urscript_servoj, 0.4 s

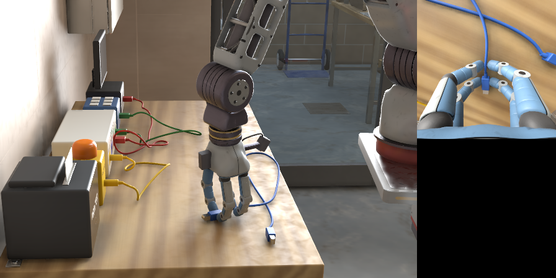R joints -33 36 119 -10 31 -80, 683 228 16, -3 -13 -99, -53 84 -9, 5, tips 19 -11 145, 18 10 145, -18 12 145, -18 -16 147. Torso joints 387. Base. Camera 635 1332 536, 7 -94 -32, -100 -8 1
servoj([-0.5765, 0.6253, 2.0745, -0.1750, 0.5432, -1.4026])
rq_move(245)
set_thumb([0.019, -0.011, 0.145])
set_index([0.018, 0.010, 0.145])
set_middle([-0.018, 0.012, 0.145])
set_ring([-0.018, -0.016, 0.147])
set_torso([0.387])
set_base([0.000, 0.000, 0.0000])

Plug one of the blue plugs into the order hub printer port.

servoj([-0.5218, 0.6239, 2.0900, -0.0012, 0.4995, -1.6179])
rq_move(230)
set_thumb([0.019, -0.014, 0.147])
set_index([0.018, 0.014, 0.147])
set_middle([-0.018, 0.014, 0.147])
set_ring([-0.018, -0.011, 0.146])
